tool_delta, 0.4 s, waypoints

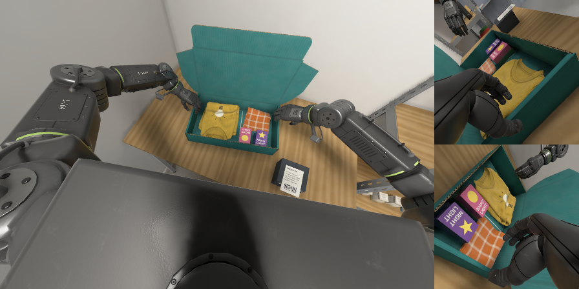R 282 520 338, 18 93 33, -91 4 41, 49, tips 12 9 104, 18 70 105, 3 70 105, -10 70 102, -23 71 92. L -126 590 448, 4 100 -2, -94 5 33, 34, tips 13 -16 105, 18 -63 105, 4 -63 105, -10 -63 102, -23 -65 92. Base. Camera 1490, 0 91 40, 100 0 0

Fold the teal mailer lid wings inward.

R463472497474533541499t500500501i500499500m500500500r500500500 L495508446527514456503t500502500i500498500m500499500r500498500l500498500 B500500500
